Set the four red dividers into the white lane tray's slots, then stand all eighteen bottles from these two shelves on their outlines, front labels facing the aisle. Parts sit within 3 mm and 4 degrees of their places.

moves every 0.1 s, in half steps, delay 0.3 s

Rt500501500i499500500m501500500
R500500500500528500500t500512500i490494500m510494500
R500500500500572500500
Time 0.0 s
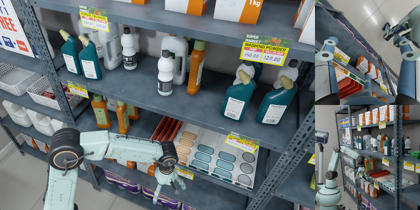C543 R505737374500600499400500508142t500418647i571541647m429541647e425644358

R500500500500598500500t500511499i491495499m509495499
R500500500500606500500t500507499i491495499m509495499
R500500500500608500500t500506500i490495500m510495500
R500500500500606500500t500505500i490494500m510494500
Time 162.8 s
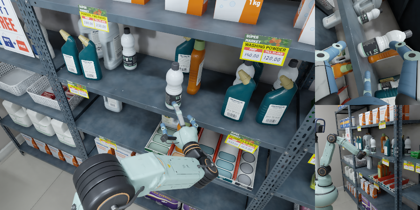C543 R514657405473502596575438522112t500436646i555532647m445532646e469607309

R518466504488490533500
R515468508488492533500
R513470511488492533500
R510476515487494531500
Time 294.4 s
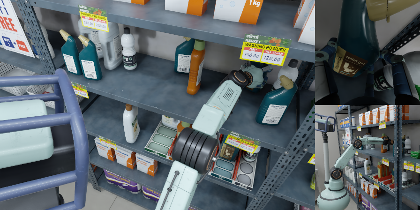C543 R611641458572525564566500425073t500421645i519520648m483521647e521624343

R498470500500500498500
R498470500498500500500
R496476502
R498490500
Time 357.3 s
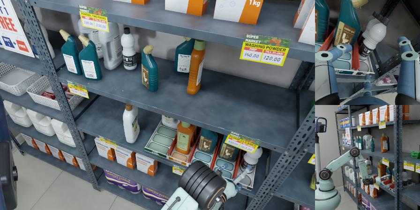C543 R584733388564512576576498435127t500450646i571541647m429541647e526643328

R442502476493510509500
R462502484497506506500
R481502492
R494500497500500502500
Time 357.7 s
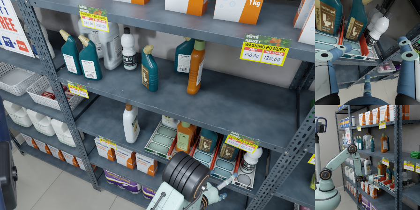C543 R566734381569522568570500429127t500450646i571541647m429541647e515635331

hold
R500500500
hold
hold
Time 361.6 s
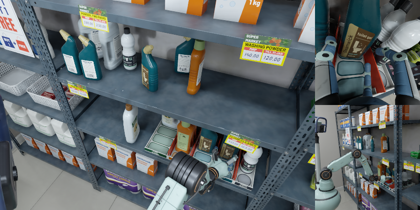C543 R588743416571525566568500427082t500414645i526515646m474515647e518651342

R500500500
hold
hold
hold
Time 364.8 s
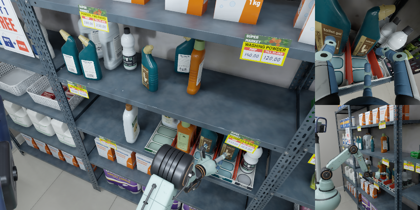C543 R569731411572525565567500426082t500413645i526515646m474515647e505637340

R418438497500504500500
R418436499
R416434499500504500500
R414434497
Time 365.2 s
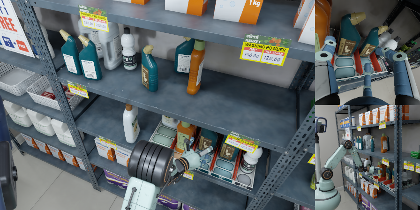C543 R550717410574525563565500424082t500413645i526515646m474515647e490625334

R416434499500504500500
R418434499500504500500
R416434499500504500500
R418434499500504500500
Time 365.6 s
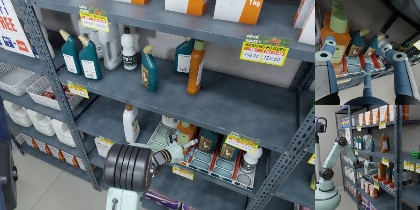C543 R531703410575525561563500422082t500413645i526515646m474515647e478615324

R419434501500504500500
R423436504498504500500
R430438510500504500500
R436440515500504500500
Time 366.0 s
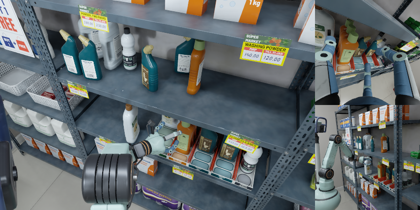C543 R513688409577525559560501420082t500413645i526515646m474515647e469609314

R441440524500504500500
R444440532500506500500
R445438542500508500500
R444436552500508500500
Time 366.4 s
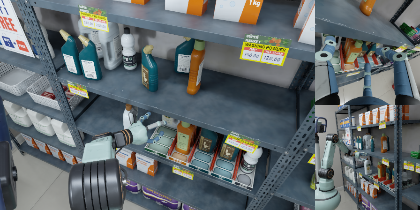C543 R497674411579525556558500418082t500413645i526515646m474515647e465607309

R445434558500506500500
R447432565502508500500
R456436568502508498500
R464442571500506498500
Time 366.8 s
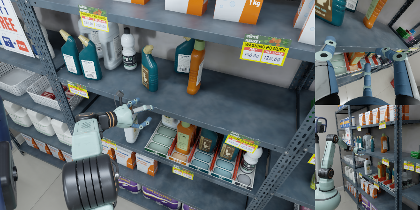C543 R486661418582525552554500416082t500413645i526515646m474515647e460609313

R481456560500504500500
R497472544502502500500
R504486523
R503494506502500498500
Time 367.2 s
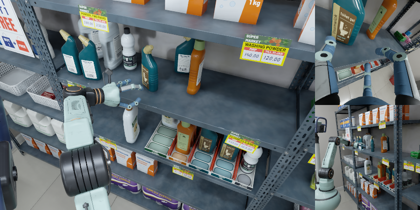C543 R476647432585526547548500412082t500413645i526515646m474515647e453617326

hold
hold
Rt500494497i492495500m508495500
Rt500481488
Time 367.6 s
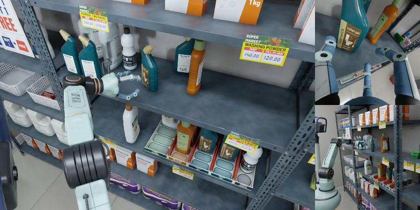C543 R475641440586526545546501411082t500413645i526515646m474515647e451621331

Rt500477485m507496500
Rt500482487
Rt500490492
Rt500497497
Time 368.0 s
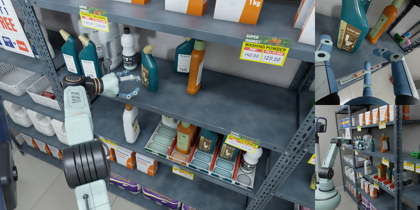C543 R475641440586525545546501411080t500402638i520512647m480511647e451621331

hold
hold
Rt500499499
hold
hold
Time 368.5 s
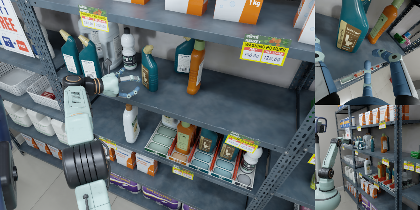C543 R475641440586525545546501411086t500388628i518510646m482510647e451621331

R510500515t500499499
R525500529500498500500
R536502540500496500500
R542500543500496500500
R542500541
R540500535500498498500
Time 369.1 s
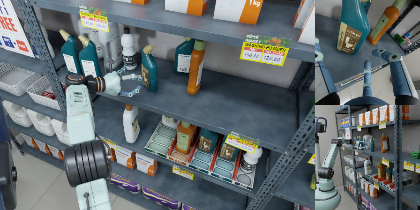C543 R477641443585525545547501412087t500387627i518510646m482510647e452623333

R539500528
R540500524
R536500520
R527498515
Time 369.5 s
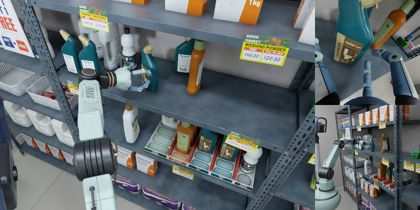C543 R486641452585525547548500412087t500387626i518510646m482510647e455627339

R515500508
hold
hold
hold
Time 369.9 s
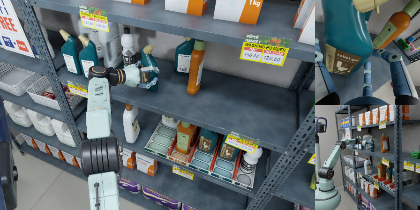C543 R493641456585525547548500412087t500387626i518510646m482510647e457630342

hold
Rt500519515
Rt500528518
Rt500526516
Rt500527511
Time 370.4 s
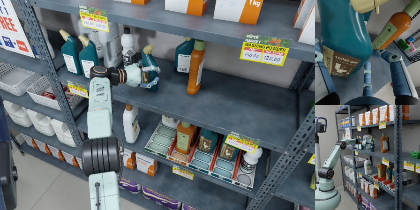C543 R495641457585525547548500413087t500387626i518510646m482510647e458630342

Rt500530509m500495499
Rt500533509i499494499m500490498
Rt500537507i499488498m500482496
Rt500539505i498480496m504480494
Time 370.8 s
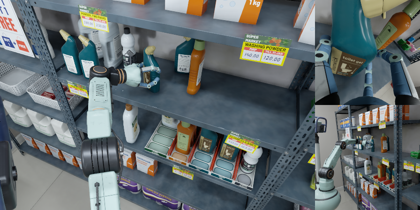C543 R494641457585525547549500413076t500409642i519514647m482515647e458630342

Rt500539505i494479494m507478493
Rt500535505i490477492m510476492
hold
hold
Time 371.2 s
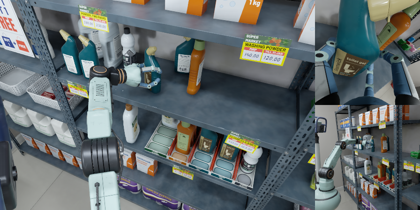C543 R494641457585525547549500413074t500420645i519519648m482521648e458630342

R502498500
R502494500
R502488500
R502480500
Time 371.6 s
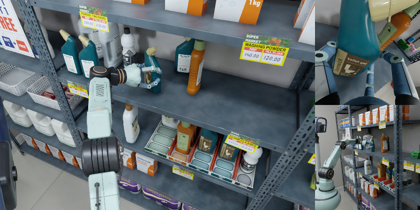C543 R494641457585525547549500413073t500421645i519520648m482521648e458630342

R500472500500500500500
R498472500
R498480498
R498490498
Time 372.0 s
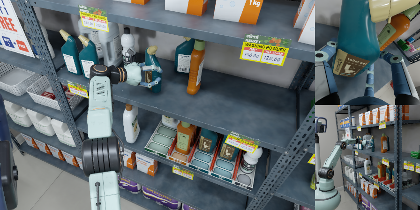C543 R495639457585525547548500413073t500422645i518520648m482522648e458630343

hold
hold
hold
hold
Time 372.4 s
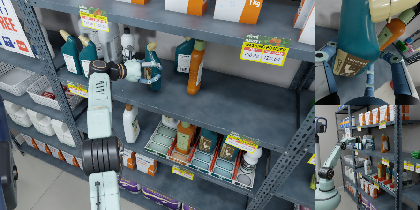C543 R495636457585525547548499412073t500422645i518520648m482522648e457631343

R500496498
hold
hold
hold
R505498474502496502500
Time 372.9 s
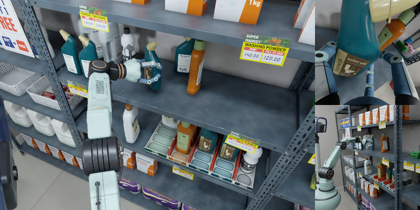C543 R495635457585525547548499413073t500422645i518520648m482522648e457631343

R514498449502494502500
R521494420502492500500
R527498404500490500500
R527500396500490502500
R530502395500490502500
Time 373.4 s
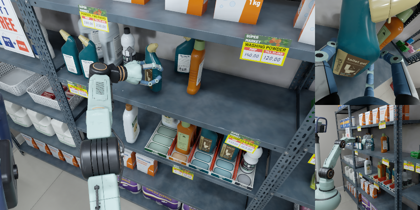C543 R496636452584525549551500414073t500422645i518520648m482522648e460624336

R531506397500490502500
R531510401500490502500
R532516413500492502500
R532524427500492502500
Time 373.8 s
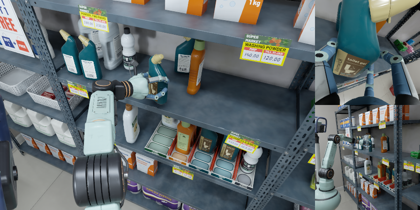C543 R501636431579524556558500419073t500422645i518520648m482522648e466608311

R536538444500492502500
R543550454500494500500
R550562463500494500500
R554570468500494502500
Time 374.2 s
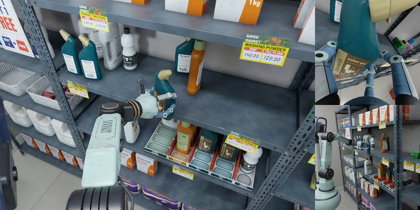C543 R508640411574525562564500424073t500422645i518520648m482522648e471601290

R557572472500494502500
R559574476500494500500
R557574478500494500500
R557574480500494502500
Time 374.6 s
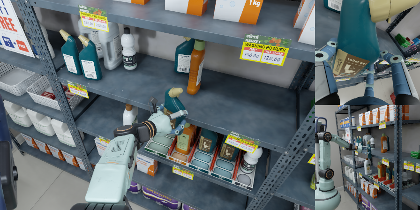C543 R518654403570525567569500427073t500422645i518520648m482522648e472601284

R557572480500494502500
R556570482502494500500
R556570484502496500500
R556570484500496500500
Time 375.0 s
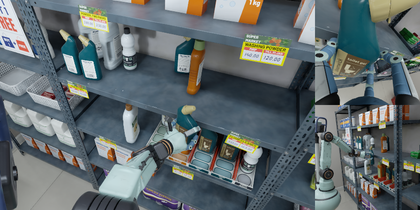C543 R530669399567525570572499431073t500422645i518520648m482522648e473601289

R556570484500494500500
R556572482500494500500
R557576478500494500500
R557578476502492500500
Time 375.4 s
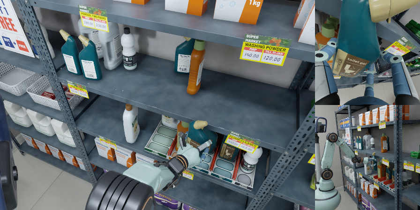C543 R544688395564526573575499434073t500422645i518520648m482522648e480604300

R557580474502492500500
R561580475500494500500
R566576487500494500500
R568570501500492502500
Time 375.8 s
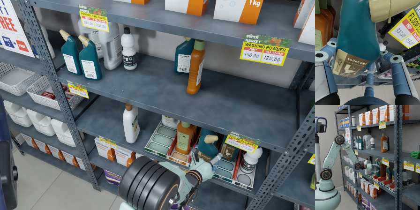C543 R556705390560526576579499438073t500422645i518520648m482522648e494612312

R567552517500494502500
R563530533500496500500
R551510546502496500500
R542498553502496500500
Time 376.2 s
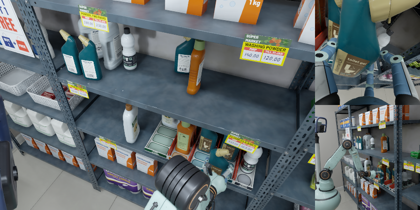C543 R571722388555526579582499443073t500422645i518520648m482522648e513625320

R536490558500496500500
R529490562
R522506555
R515524544
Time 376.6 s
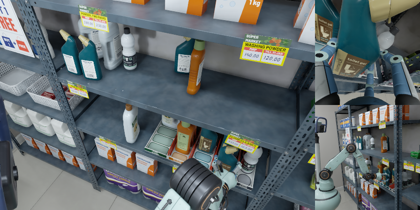C543 R583727397552525581584499446073t500422645i518520648m482522648e520633323

R512530534
R509526525
R504514515
hold
